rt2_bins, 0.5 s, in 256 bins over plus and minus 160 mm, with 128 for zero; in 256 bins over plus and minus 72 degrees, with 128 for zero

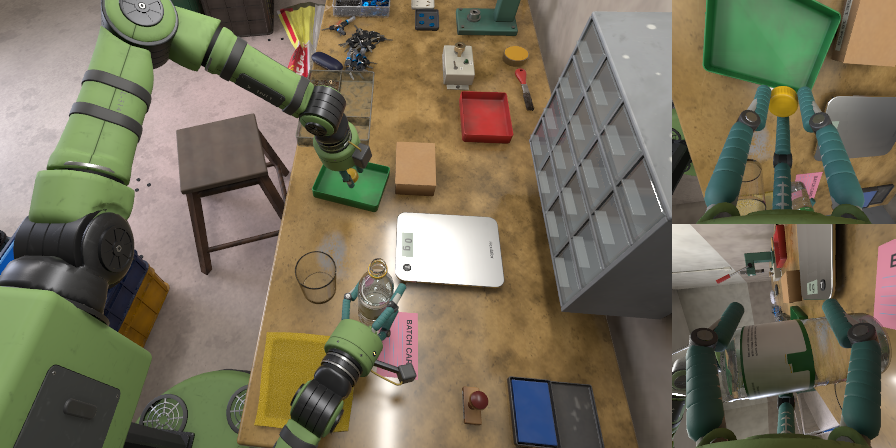R 440 307 803, 42 89 -17, 39 -35 -85, 80. L 354 569 815, 16 22 -96, 81 53 26, 31. Camera 414 13 1507, -10 52 -85, 99 10 -5

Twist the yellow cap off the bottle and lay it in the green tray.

0 128 128 128 128 128 128 65 126 157 70 117 135 129 254
